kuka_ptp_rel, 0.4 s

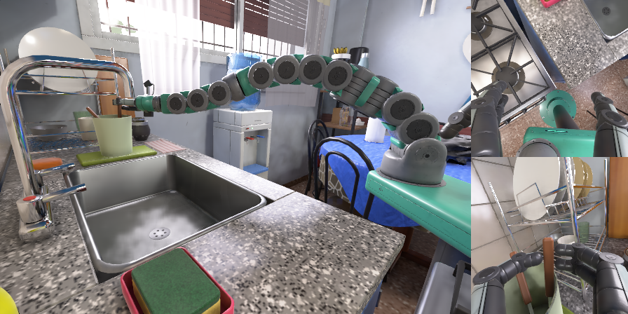R joints 24 22 -8 13 10 -8 98, 1041 -448 329, 97 -23 -4, -23 -95 -19, 16, tips 0 -18 129, 12 15 131, -12 14 130. L joints -2 -10 0 35 1 17 93, 349 203 338, 34 -1 -94, 4 -100 3, 126, tips 0 75 145, 12 -74 147, -12 -74 147. Camera 688 414 384, -9 -95 -29, -100 9 2

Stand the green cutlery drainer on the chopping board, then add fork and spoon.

R: GRIP(22.1)
R: SET_index({index_x 0.0, index_y 1.2, index_z 0.4})
R: SET_middle({middle_x 0.0, middle_y 3.0, middle_z 0.2})
